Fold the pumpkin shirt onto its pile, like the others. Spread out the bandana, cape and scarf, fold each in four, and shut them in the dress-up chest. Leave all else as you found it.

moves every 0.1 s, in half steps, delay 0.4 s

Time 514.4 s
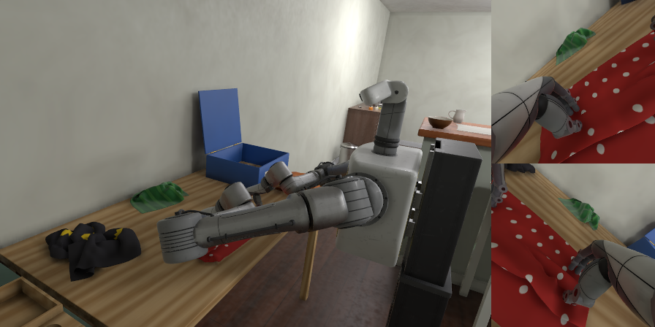C518 R512653561499600500411499545044t514521634i525581635m506581635r489582631e603618607 L476653510497600502582504443018t516467634i525432636m506432635r489431631e470595409

L501500499
R501500499 L501504499
L501506499
R501502499 L500504500
L501504499
hold
L501504499
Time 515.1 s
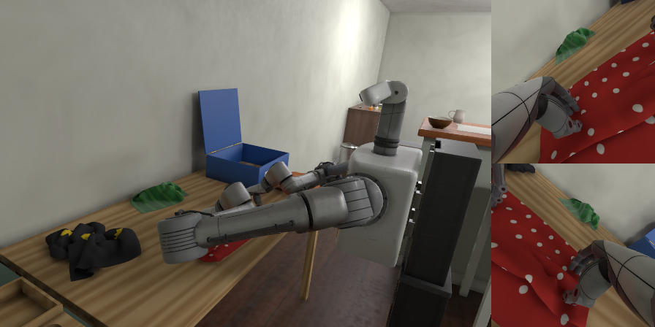C518 R512653561499600500411499545044t514521634i525581635m506581635r489582631e603618607 L476653510497600502582503443018t516467634i525432636m506432635r489431631e470595409

Rt500499500
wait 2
R503500497t500498500i500501500m500501500r500501500 L503506497t500502500i500498500m500499500r500498500
R506500497t499494500i500505500m500505500r500505500 L506506494t499506500i500495500m500495500r500495500
R507500496501500499500t498489499i500508500m500508500r500508500 L507506493t498511500i500492500m500492500r500492500
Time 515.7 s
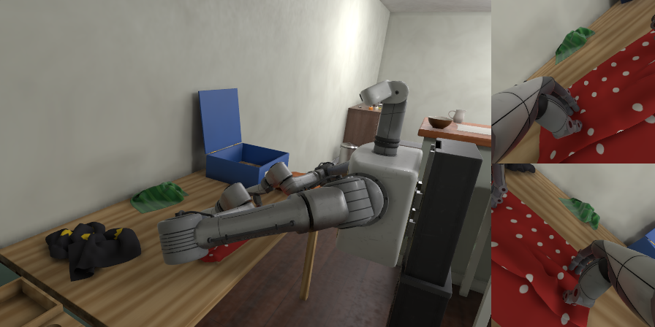C518 R512653561499600500411499545044t514521634i525581635m506581635r489582631e603619606 L476653510497600502582503443018t516467634i525432636m506432635r489431631e470595409

R508500497t498484499i500510500m500510500r500510500 L507504493t497517500i500490500m500490500r500490500
R507500496500500500500t497482499i500511500m500510500r500510500 L507504493t496522500i500489500m500489500r500489500
R507500496t497482498i500511500m500511500r500511500 L508504494t496524499i500489500m500489500r500489500
R507498496t497482498i500511500m500512500r500511500 L508504494t496524499i500489500m500489500r500489500
R507498496t498484498i500510500m500515500r500511500 L507504493t496523498i500489500m500489500r500489500
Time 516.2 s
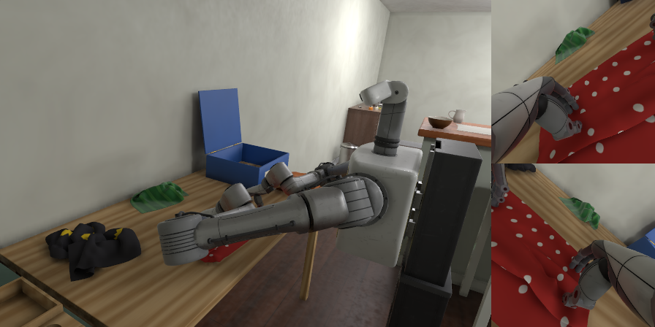C518 R513653561499600501411499545057t513514634i525587635m506588635r489588631e603619606 L477654509497600502582503443027t515469633i525426635m507426635r489425631e470596409

R507498496t499493500i499510500m500516499r500510500 L507504493500500500500t497521498i500489500m500489500r500489500
R507500496t500500501m500510500r500509500 L507504493t497517497i500489500m500489500r500490500
R507500496t500504501i500505499m500503500 L507502493500500500500t498515497i500489500m500487500r500490500
R507500496 L506502494t498511498i500488500m500483500r500489500
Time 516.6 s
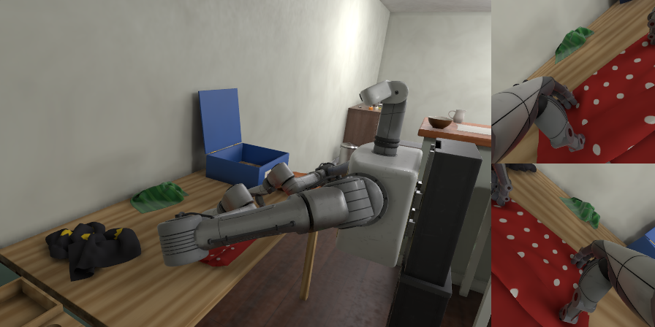C518 R514654560499600500411499545094t509491632i525602636m507602635r488602631e604619606 L478654508497600502582503443066t511494633i525412636m507412635r489411631e470596409

R507498496 L507502496t499504500i500489499m500481499r500490500
R507498496i500501500 L507502496t501495502m500483498r500492500
R507500496 L507500496t501491503i500497499m500488498r500495500
R507500496 L506500494t501491503
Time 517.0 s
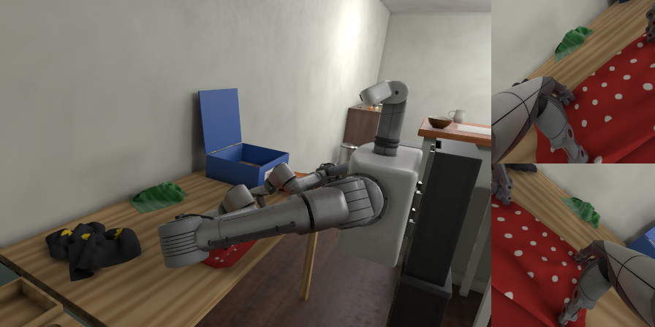C518 R516654560499600501411499545104t509489633i525611635m507614635r488613632e604619606 L479654507498600502582503443102t508516630i525397636m507398635r489397632e470596408

R507498496 L506500494t501493503m499497500
R507498496 L507502496t501493502m499501500
R507500496 L507502496500500500500m499503501
R508500497 L507502496m500507501
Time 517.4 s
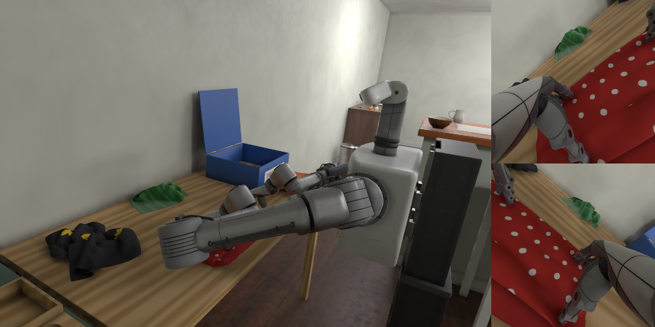C518 R517654559499600500411499545104t509490633i525613635m507613635r488613632e605620606 L480654506498600502582503443104t508514631i525388635m507380634r489387632e470597408

R508498497 L507502496t500497501m501507501
R507498496 L508502494
R506500497 L508504494
R504500496 L507504496
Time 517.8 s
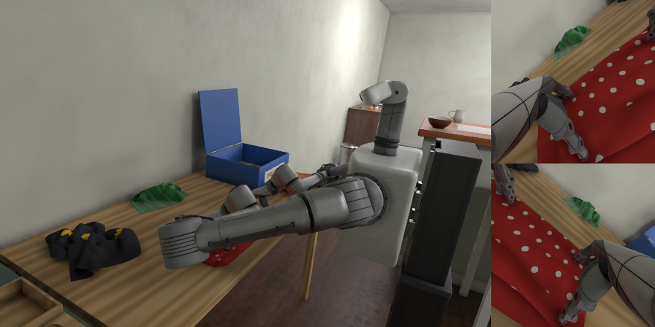C518 R518654558499600500411499545104t509490633i525613635m507613635r488613632e606620606 L481654506499600501582502443104t509509633i525388635m506381634r489387632e470597407

L508504494
L508504494t500501499
L508504494t500502499
L508506494
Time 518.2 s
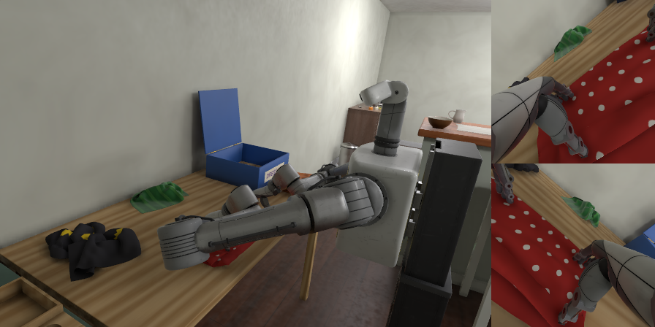C518 R519654558499600501411499545104t509490633i525613635m507613635r488613632e606621606 L483654505499600501582502443102t509506634i525388635m507387635r489387632e471597407

L508504494t500503499
Rm500499500 L508504494
Rt500501500 L508504494t500502500
Rt500502500 L508504494
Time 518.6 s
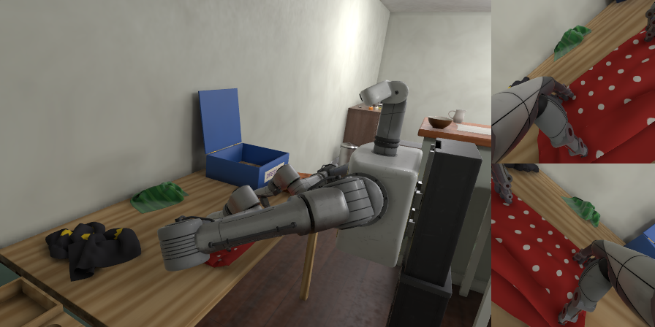C518 R520654558499600501411499545104t509490633i525613635m507613635r488613632e606621606 L484654504498600501582502443102t509506634i525388635m507387635r489387632e471597407

Rt501503500 L506504494
Rt500503501 L504504496
Lt500501499
hold
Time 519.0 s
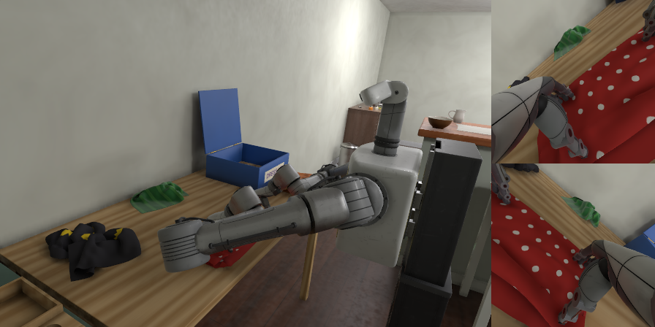C518 R520654558499600501411499545104t509490633i525613635m507613635r488613632e606621606 L485654503498600501582502443103t509507633i525388635m507387635r489387632e471598406

Rt500502500
R503498500501500501500m499499500 Lt500499500
hold
hold
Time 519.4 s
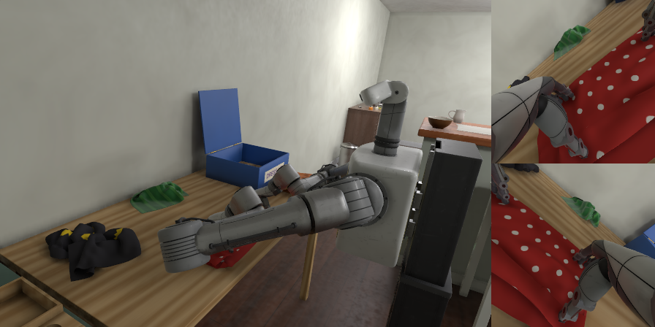C518 R520654558499600500411499545104t509492633i525613635m507613635r488613632e606621606 L485654503499600501582502443103t509507633i525388635m507387635r489387632e471598406

Rm501501500
Rm501501500 Lm499501501
hold
R500492500e499490501 L501496499e500492500
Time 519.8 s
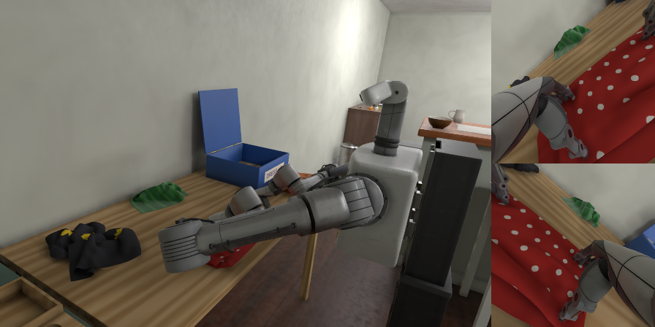C518 R520654558499600501411499545103t509494633i525613635m506612635r488613632e607621606 L485654503499600501582502443103t509507633i525388635m507387635r489387632e471598406

R499478499e499476501 L501482499e500476500
R501460499t500498500e499460501 L501462499t500499500e500462500
R503446497t499496500e497454500 L501448499t500503500e500454500
R503444497e496452501 L503444497e500452500
R501450499e497454500 L501450499t499503500m501499499e500454500
R500456500e500456500 L501456499e500456500
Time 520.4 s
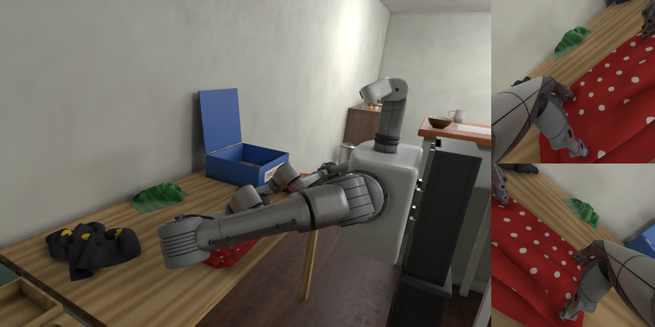C518 R519651558499600501411499545103t509494633i525613635m507613635r488613632e606618606 L485652503498600501582502443102t509506633i525388635m506388636r489387632e471596406

R500464500e503460497 L501464499e501460501
R501480499e503474497 L503478500e501476501
Le500492500
L501500499
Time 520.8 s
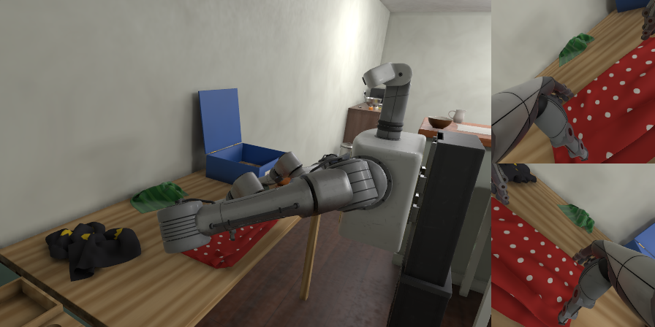C518 R520640558499600501411498545104t509490633i525613635m507613635r488613632e606609606 L485641503498600501582502443104t509510633i525388635m506387635r489387632e471586406

hold
hold
R504496496t500502500i500499500m500499500 L504498499t500497501i500502501m500502501r500501500
R504498493t501506501i500496501m500495500r500496500 L507498496t501494501i500507501m500505501r500504500
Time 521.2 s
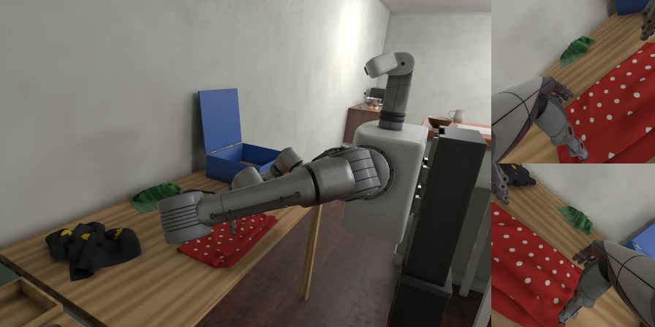C518 R520637558499600501411498545104t509490633i525613635m507613635r488613632e607603606 L486637503498600501582502443104t509510633i525388635m507387635r489387632e471581406

R507500490500498500500t501509500i500493500m500492500r500493500 L508498494t501491501i500511501m500508501r500507500
R507500487t502510500i500491500m500490500r500490500 L510498493t502489500i500511500m500510500r500510500
R507498487499498499500t502510500i500490500m500490500r500490500 L511498491500502500500t502491500i500510500m500511500r500510500
R508500486499496499500t502510500i500490500m500490500r500490500 L511500491499502499500t501491500i500510500m500511500r500511500
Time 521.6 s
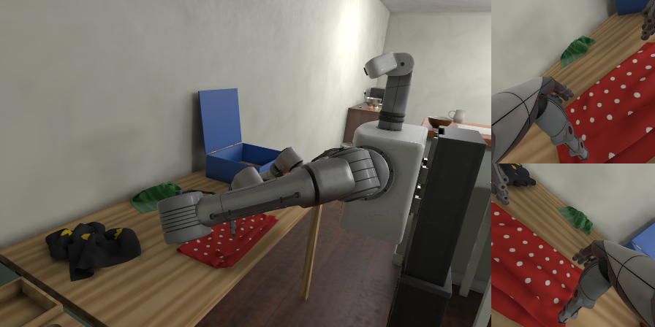C518 R520636557499600501411498545104t509492633i525611635m507612635r488613632e606603606 L486637503498600501582502443104t509509633i525389635m507388635r489387632e471581406

R508500486t502510500i500490500m500489500r500490500 L511500491499502499500t501491500i500511500m500510500r500510500
R507500484500498500500t502511500i500490500m500489500r500489500 L513500493t502490500i500511500m500510500r500511500
R507500484500498500500t502511500i500490500m500489500r500489500 L510500493499502499500t502491500i500510500m500510500r500511500
R507502484500496500500t502510500i500489500m500489500r500489500 L510500493t501491500i500510500m500511500r500511500
